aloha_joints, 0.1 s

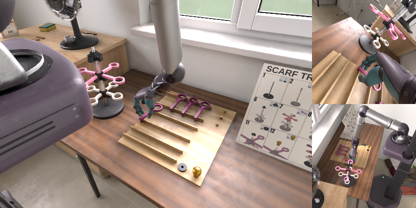R joints -4 78 -2 91 -112 -41 18, 423 127 64, -3 -1 -100, -21 98 -1, 22, tips 15 28 125, 24 65 125, 6 66 125, -10 40 66, -22 39 59. Torso joints 891. Base. Camera 51 -325 563, 55 57 -61, 70 -71 -3
[-0.078, 1.370, -0.030, 1.588, -1.962, -0.720, 0.323, 0.23, 0.015, 0.028, 0.125, 0.024, 0.065, 0.125, 0.006, 0.066, 0.125, -0.010, 0.040, 0.066, -0.022, 0.039, 0.059, 0.891, 0.000, 0.000, 0.000]

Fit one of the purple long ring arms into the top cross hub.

[-0.080, 1.358, -0.019, 1.605, -1.933, -0.690, 0.329, 0.23, 0.015, 0.028, 0.125, 0.024, 0.066, 0.126, 0.006, 0.066, 0.125, -0.010, 0.040, 0.065, -0.021, 0.039, 0.059, 0.891, 0.000, 0.000, 0.000]
